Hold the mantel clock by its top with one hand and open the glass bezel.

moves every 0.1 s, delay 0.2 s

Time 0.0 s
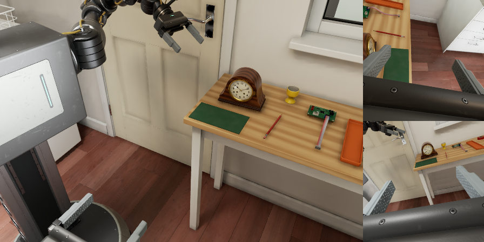C538 R471618333545507589589505454110e376628276 L509606485563550440434492425110e416598556

hold
L508502506501499501500e510503502
L519505515503498503500e523503504
L530509522504497505500e529496503
L537511526505495506500e529485502
L539513528506494507500e531480500
L540513528507495507500
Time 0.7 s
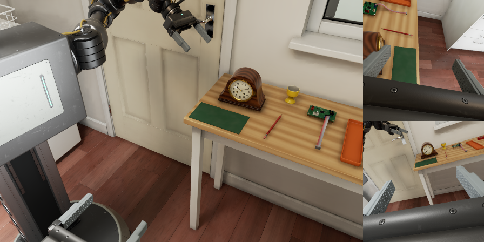C538 R472618333545507589589505454110e376628276 L520609493562556445438492422110e427596557

L540515527507494506500e532476496
L540518525507494506500e531476495
L540520523508494507500e537480493
L541523521508493507500
L539526515508492507500
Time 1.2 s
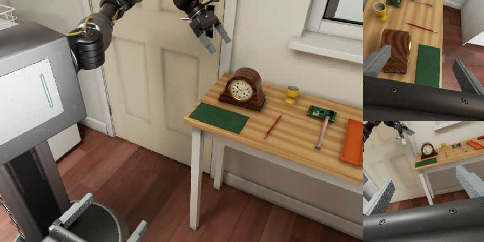C538 R471618333545507589589505454110e376628276 L542618507558570459447495416110e444585555

L536529510508493507500
L530529504506495505500
L523527499504496503500
L514517497
L506507499
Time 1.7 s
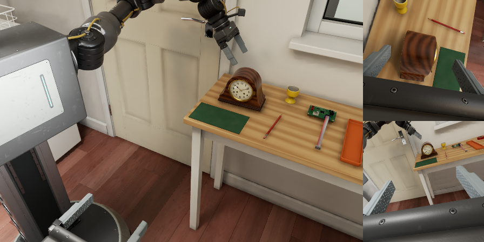C538 R472618333545507589589505454110e376628276 L559632511554580473456499410110e464583549

hold
L499499500
hold
hold
L503508499
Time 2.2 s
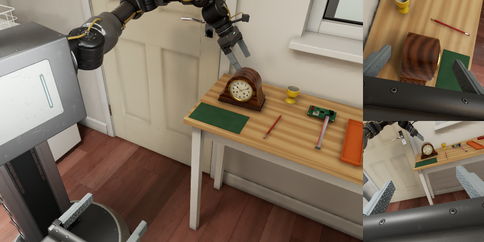C538 R471618333545507589589505454110e376628276 L561634510554580474456500410110e465583549

L507516497500500500495
L509520496
L508519496
L506515497
L504510498
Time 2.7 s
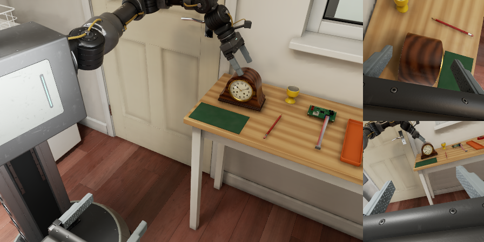C538 R472618333545507589589505454110e376628276 L564642509554580474456500410105e468585548

L502505499
L500502499
hold
L500500500500500499460
L500499500500500499460
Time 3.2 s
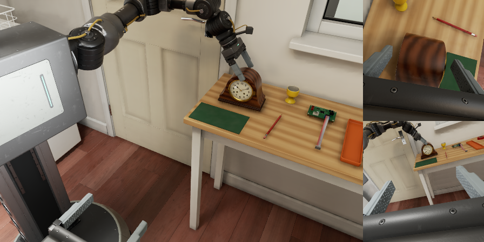C538 R471618333545507589589505454110e376628276 L565645508554580474456500410105e469586547

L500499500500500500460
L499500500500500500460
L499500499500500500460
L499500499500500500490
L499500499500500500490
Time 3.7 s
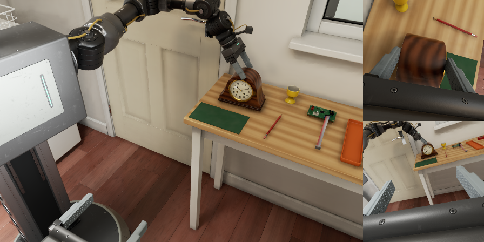C538 R472618333545507589589505454110e376628276 L565645509555580474457500410080e469586547

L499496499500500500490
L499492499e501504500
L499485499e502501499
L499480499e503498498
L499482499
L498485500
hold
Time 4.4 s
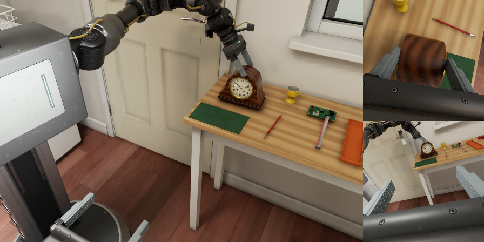C538 R472618333545507589589506454110e376628276 L566640508554580474456500410080e470586547

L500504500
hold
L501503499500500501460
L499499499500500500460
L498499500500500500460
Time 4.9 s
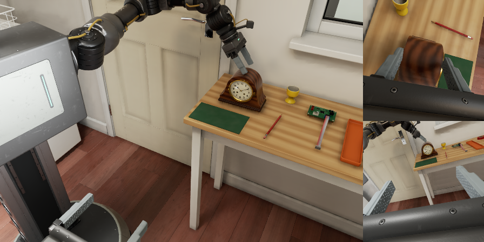C538 R472618333545507589589505454110e376628276 L565639508554580474457500410070e469586547

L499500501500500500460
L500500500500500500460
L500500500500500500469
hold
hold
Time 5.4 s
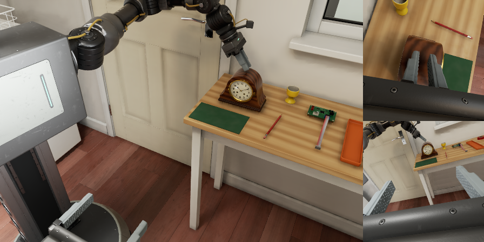C538 R472618333545507589589505454110e376628276 L565639508554580474457500410003e469586547

L499500500500500500540
L499500500500501500540
L498500500500501500540
L498500501500501500540
L498500500500501500540
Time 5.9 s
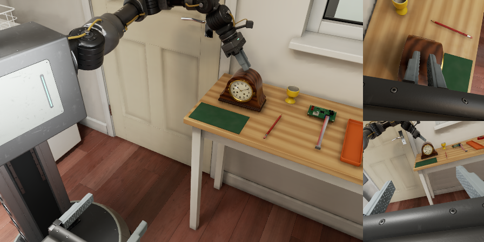C538 R471618333545507589589505454110e376628276 L565639508554580473456500410029e469586547

L498500500500501500540
L498501500500501500540
L498501501500501500538
L498500501
L499501500500501500500
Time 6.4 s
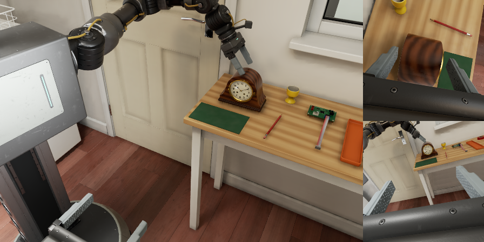C538 R471618333545507589589505454110e376628276 L564640509554580472454500411101e468585548

L501506499
L504512498500500500494
L505512497
L504510498
L502505499
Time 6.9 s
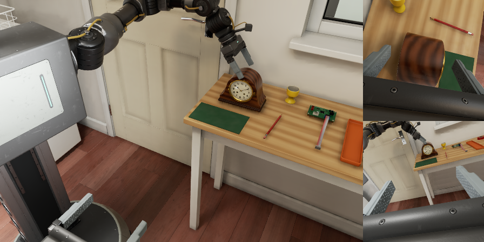C538 R471618333545507589589505454110e376628276 L565644508553580472454500411104e469586547

hold
hold
L500500499500500500460
L500500499500500500460
L500500500500500500460
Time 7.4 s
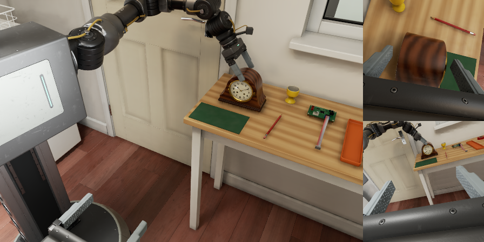C538 R471618333545507589589505454110e376628276 L565645508553580472454500411090e470587547

L500500500500501500460
L500500499501501500490
L500500499501500500490
L500500499501500500490
hold
hold
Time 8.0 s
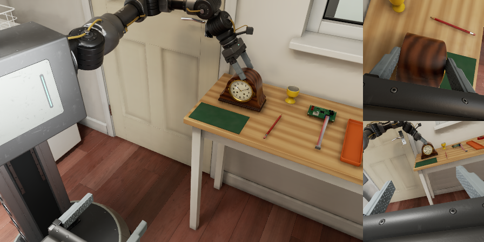C538 R471618333545507589589505454110e376628276 L565645508553580472454500411080e470586547

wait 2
L500498500
L500496500
L500493499
L500490499
L499487499
L498484500
L498485500
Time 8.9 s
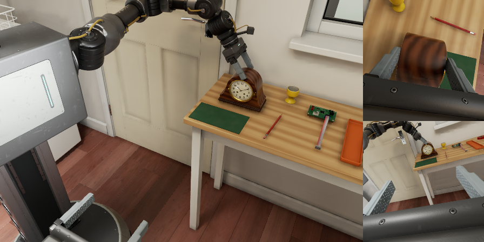C538 R472618333545507589589506454110e376628276 L566644508552581473453500412080e471586547

L497484500
L497488500
L498491500
hold
hold
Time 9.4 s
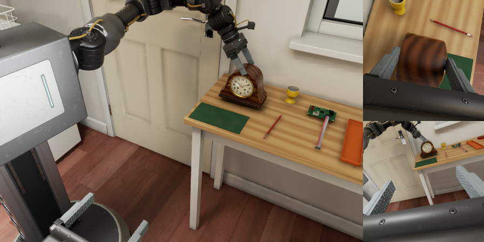C538 R472618333545507589589506454110e376628276 L566640508553580472453500412080e470585547

hold
hold
L497493499499500499500
L496492498
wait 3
R499502508499501502500 L496495495
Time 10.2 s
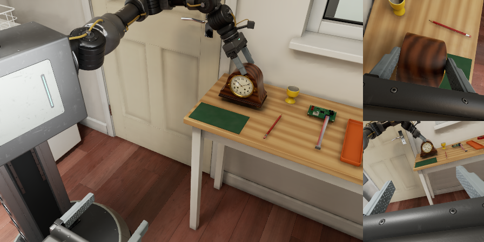C538 R472618333545507589589505454110e376628276 L565639508553580472453500411080e470585547

R499504518498503505500 L493494490
R499506525497504507500 L490494484
R499507528497505508491 L488494480
R500507530497505509500 L486494475e501505500
R500507531497505509482 L485494470499502499500e504505498
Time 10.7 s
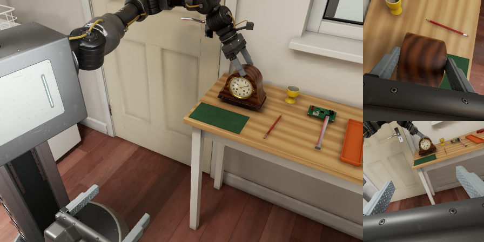C538 R472620342548514586586511450110e377630278 L563639503553580472454500411080e470585547

R500508531497506509500 L483494464499504499500
R500508532497506509492 L480495461499506499500
R500508531497506509500 L477494458500509500500
R500508531497507509491 L477494456500511500500
R501509530497507509500 L479495456499512499500
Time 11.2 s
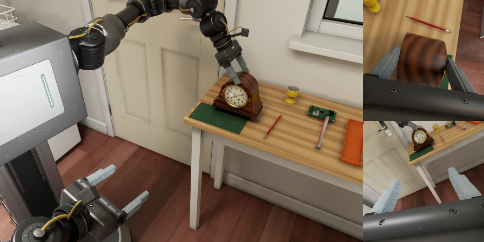C538 R474624359553527580577522441084e385631282 L555639485551580469448500414080e473587546

R501509529497507509492 L479496456499513499500
R502508529497507509500 L478495456500514499500
R502508528497507509491 L477495456500515499500
R502508527497508508500 L478495456499515499500
R502509526497508508492 L478495457499516500500
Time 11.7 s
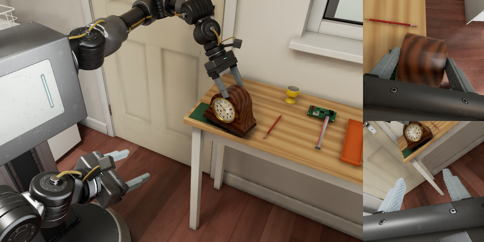C538 R476629375557541571564531430060e398628288 L544639462543580458430500429080e482589541

R503509525497508508500 L478494457499516500500
R504509524497508508491 L478495457499515499500
R504509523497508507500 L478495456499515499500
R504509522497508507491 L478495457499515499500
R505510520497509507500 L478494457499515499500
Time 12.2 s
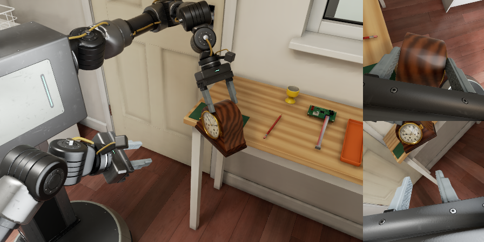C538 R478635389560553560548536420041e413622298 L533639439529580448412500452080e495595530

R505510519497509507492 L478495457499514500500
R506509517497509507500 L479495459499512500500e526506467
R507510517497509507500e522477525 L480495460499511500500e523503466
R507510515497509507500e519471522 L482495465499509500500e520499470
R508510513497510506500e518470521 L483495470499508500500e517497473
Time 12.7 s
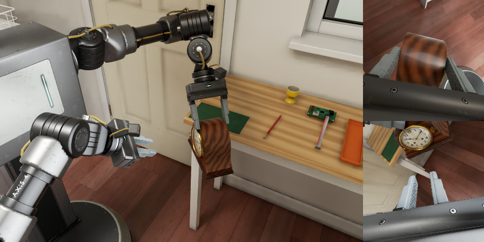C538 R482640399561564547529537412024e426612312 L522639416515580442403500475080e510600512

R508510512498509505500e514473522 L486494474499506499500e513494477
R508510510498507504500e511483521 L488495480499504500500e511493482
R510509508499504503500 L491494485499503500500e507495487
R510509507 L493495489e505497490
R506506504 L495495494e503498494
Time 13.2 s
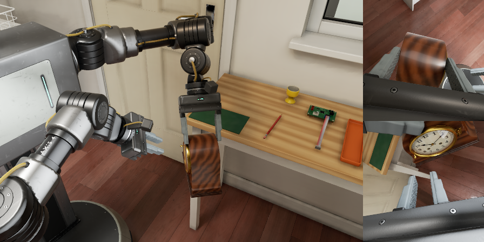C538 R487646406560572535512536407024e433602323 L515639401508580440401500487080e516599499

Le501498498
R498499501
hold
hold
hold
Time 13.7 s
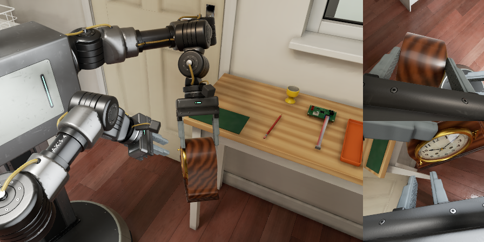C538 R490648407560572535511536407024e433604324 L513639399507580440401500488080e517599498

R498498500 L499496501
L499496502
hold
R498499500
hold
hold
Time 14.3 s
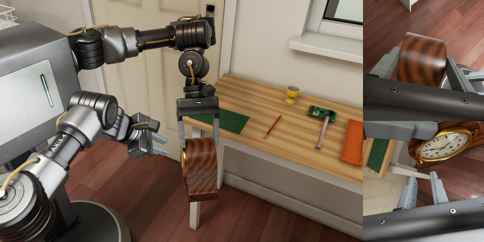C538 R490648407560572535511536407024e433604324 L514639399507580440401500488080e517599498

R506505503500500499493
R513511507499500499491
R515513509
R513511508
R509508505
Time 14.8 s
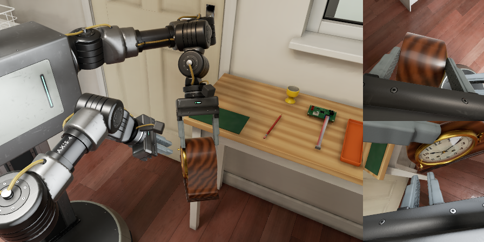C538 R494652410560572535511535407015e434606327 L514639399507580440401500488080e517599498

R506505503
R502502502
hold
hold
R499499500500500499485
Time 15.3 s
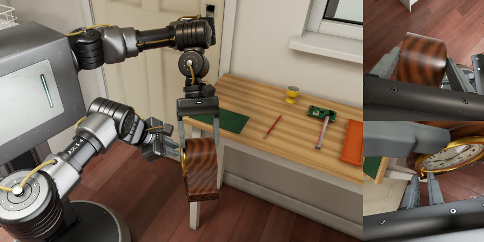C538 R498655411560572535511535407015e435608329 L514639399507580440401500488080e517599498

hold
hold
R498499500
hold
hold
hold
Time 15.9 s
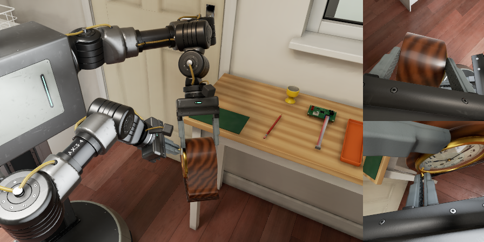C538 R498655411561572535512535407005e435609329 L514639399507580440401500488080e517599498

hold
R494499499499495500500
R489499497498490501500
R485499494497486501500 L499495500
R483499492497483501500
R482499491496482500500
R483499490496482500500
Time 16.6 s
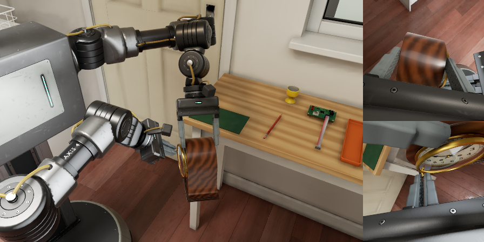C538 R493655410554573542527532409005e432608323 L514639399507580440401499487080e517599498

R484499489496481500500
R484499488496481500500
R485499486496481499500
R486499485496481499500
R488499484496481499500
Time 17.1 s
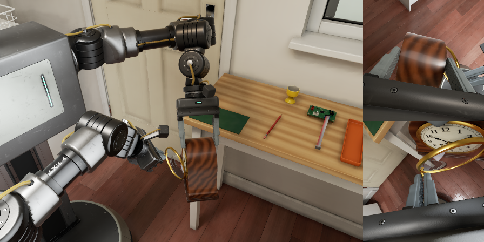C538 R485655404537577553556526422005e428606314 L513639399507580440401499488080e517599498

R489500484496482499500
R491500483496482498500
R491499483496482498500
R493499482496481498500
R494499481497481498500
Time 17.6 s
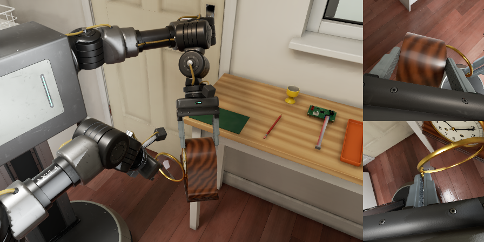C538 R480655395520580557581520445005e426601309 L514639399507580440401499488080e517599498

R496499481497481498500
R498499481497482497500
R499499481497481497500
R500500481497481497500
R502500481497482497500
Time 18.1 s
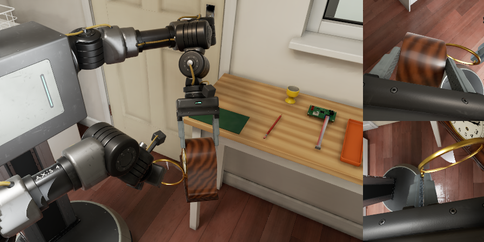C538 R479655385503582557596514475005e426593310 L513639399507580440401499488080e517599498

R503500482497482497500
R504499484498484497500
R503499489498488497500
R501499494499494498500
R499499497
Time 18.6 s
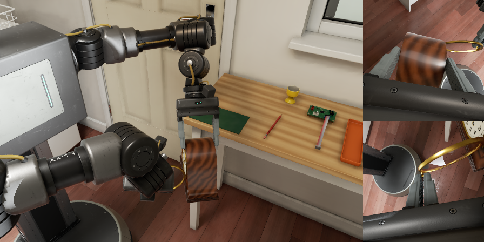C538 R481655376489584553599509506005e429584317 L514639399507580440401499488080e517599498

hold
hold
R499500500500500500514
hold
hold
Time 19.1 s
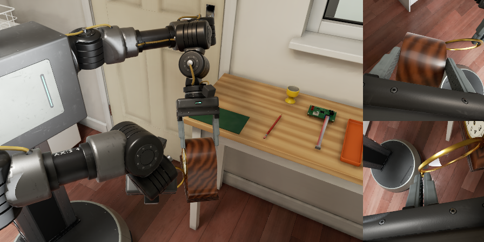C538 R481655375488585552599508510005e429584317 L513639399507580440401499488080e517599498

hold
hold
hold
R499498500
R499496496
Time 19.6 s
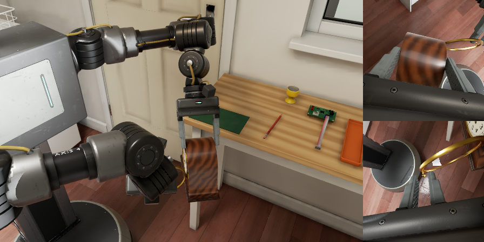C538 R481655375488585552599508510019e429584318 L514639399507580440401500488080e517599498

R499493492 L499495502
R498491488 L500495506
R495490486499500500535 L503495512500498499500
R490490485 L506495518500497499500
R485490486500500500540 L508494522499496499500
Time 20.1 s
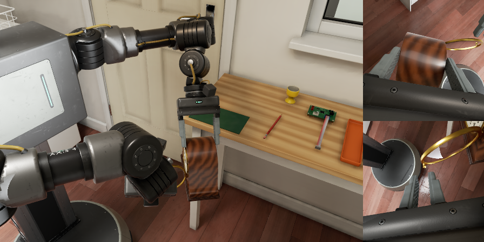C538 R480652370488585552599508510019e428581315 L515639401508580441401500487080e516599500

R483490487500500500540 L511495527499494500500
R484491488500500500540 L513495532500493500500
R486492490500500500540 L515495538500490500500
R489493491500500500537 L517495542499488499500
R493496495 L518495543499487499500
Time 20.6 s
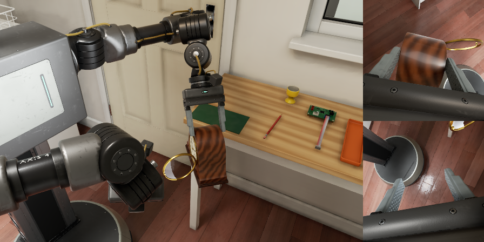C538 R473647364488585551599508510087e421578306 L522639416515580442403500475080e508598515

L519495544500486500500
L519495545500485500500
R499499500 L518495544499485499500
L518495545499484499500
L518495546500483500500e475497521
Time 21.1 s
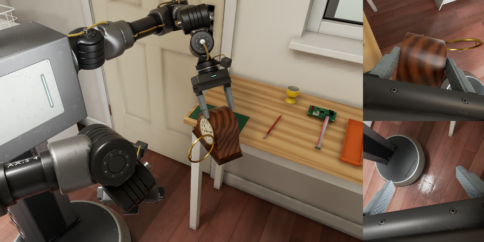C538 R472646362488585551599508510110e420578305 L533639439530580448413501450080e493594532

L518494544500484500500
L519494544499484499500
L519495545499484499500
L518494545500484500500
L518494544500486500500
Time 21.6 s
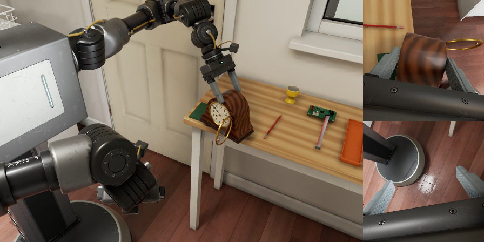C538 R472646363488585551599508510110e420578305 L544639463544580459432500427080e480592542

L518494544500487499500
L518494544499488499500
L517494544499489499500e487499506
L517494543500491499500e490500505
L516494541500494499500e493500503
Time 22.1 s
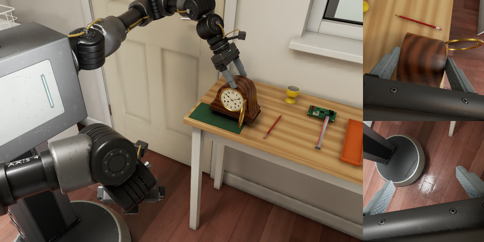C538 R472646363488585551599508510110e420578305 L555639487552580471451500413080e472590546

L514494536
L511496531500498499500
L509499524500499499500
L506502519
L502504510
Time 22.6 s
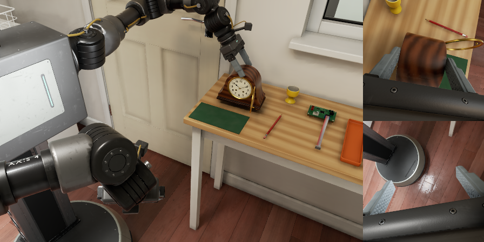C538 R472646363488585551599508510110e420578305 L564640506554580474456501410080e470590547

L499505504
L497502499
L497499499
L497497499
hold
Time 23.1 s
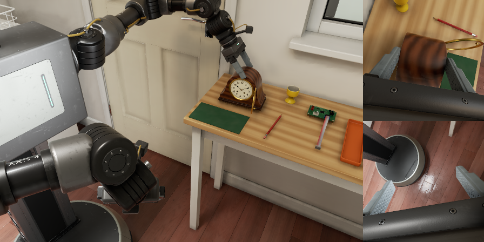C538 R472646363488585551599508510110e420578305 L565645509554580474456500410080e469590548

hold
hold
hold
R498500498
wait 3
L499498499500500500516
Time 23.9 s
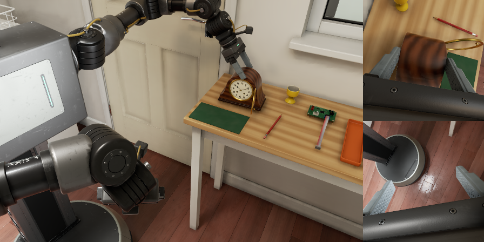C538 R472646362488585551599508510110e420578305 L565645509554580474456500410080e469590548

hold
hold
hold
L496496501500500500509
L490486502
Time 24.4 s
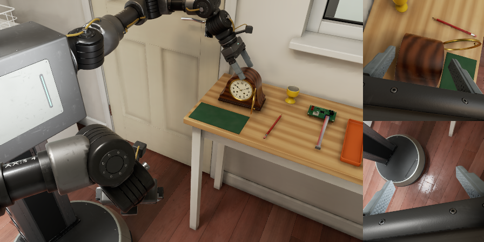C538 R471646362488585551599508510110e420578305 L565644508554580474456500410096e470590548

R499499500 L482474502500500500505e488498505
L474467500e484496506
L469465499
L466466498e474481507
L468468498e472472505
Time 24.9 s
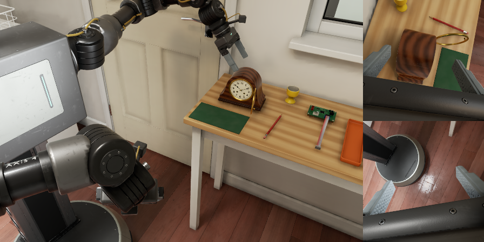C538 R471646362488585551599508510110e420578305 L555631509555580474457501410110e462588551

L472472498e476475503
L481480498
L492492499
hold
hold
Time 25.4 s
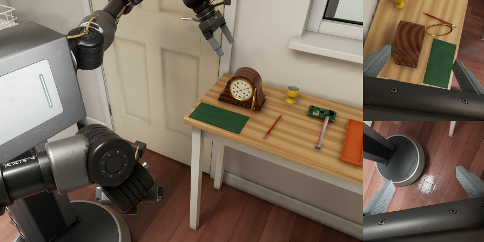C538 R471646362488585551599508510110e420578305 L543619508555580474457501410110e452579552

hold
hold
hold
hold
hold
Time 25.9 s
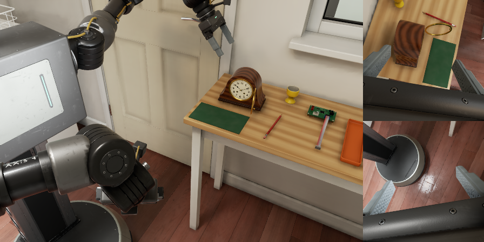C538 R471646362488585551599508510110e420578305 L543619508554580474456500410110e452579552

hold
hold
hold
hold
hold
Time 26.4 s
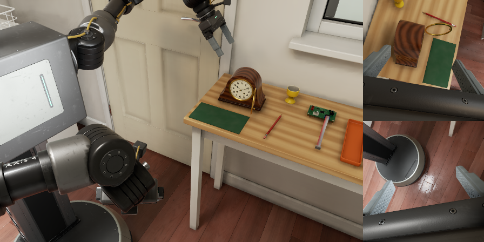C538 R471646362488585551599508510110e420578305 L543619508554580474456500410110e452579552

hold
